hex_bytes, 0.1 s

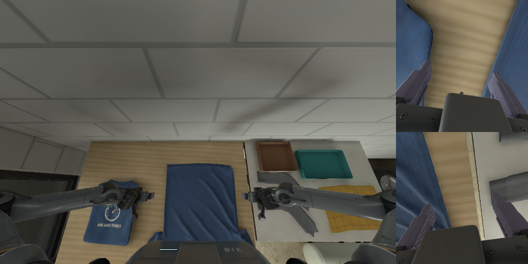R 318 876 -57, 0 100 0, 100 0 0, 94. L -316 875 -56, 0 100 1, 100 0 0, 94. Base. Head 0 69. Camera 1013, 0 93 36, 100 0 0

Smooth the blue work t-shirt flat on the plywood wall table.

8C778D81E80080080000E8D188D81F800800800012800800800800800
